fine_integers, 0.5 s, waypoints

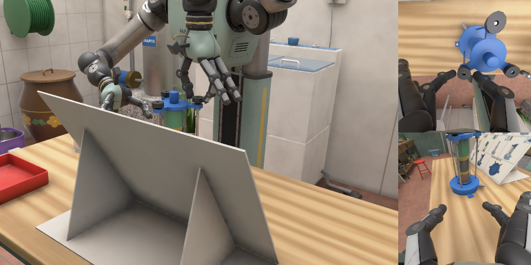R 433 93 95, 6 94 -35, 100 -6 0, 70, tips 0 -45 145, 23 101 130, 0 43 147, -23 102 129. L 407 338 212, -1 0 -100, 12 -99 0, 32, tips 0 26 145, 23 -101 131, 0 -24 147, -23 -97 134. Camera 969 977 438, -62 -70 -35, -75 66 2
43275,9262,9474,-15208,-14294,-10614,7033,0,-4514,14509,2303,10139,13033,0,4289,14688,-2303,10244,12935,40688,33838,21174,-31357,-1856,95,3196,0,2567,14489,2303,-10060,13078,0,-2399,14679,-2303,-9656,13450

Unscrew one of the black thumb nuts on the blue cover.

43282,9278,9469,-15210,-14294,-10612,7038,0,-4545,14497,2303,10294,12884,0,4318,14689,-2303,10254,12961,40760,33871,21202,-29202,11545,103,1042,0,1976,14516,2303,-10272,12973,0,-1771,14674,-2303,-10256,12950
